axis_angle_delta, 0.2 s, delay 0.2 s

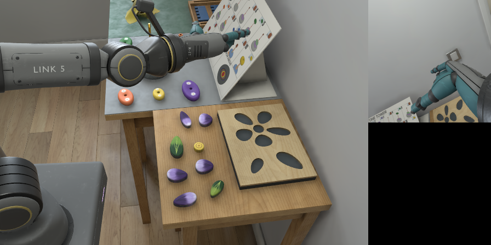R 448 236 430, 40 89 -21, 92 -40 4, 61, tips 13 -11 103, 13 89 104, 5 36 63. Base. Camera 355 -326 778, 3 68 -73, 100 -4 0

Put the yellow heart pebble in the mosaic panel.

position: 0.6 4.1 -11.1; rotation: -0.30 0.77 0.56 7.5; gripper: 6.1; thumb: 0.0 0.0 0.0; index: 0.0 0.0 0.0; middle: 0.0 0.0 0.0
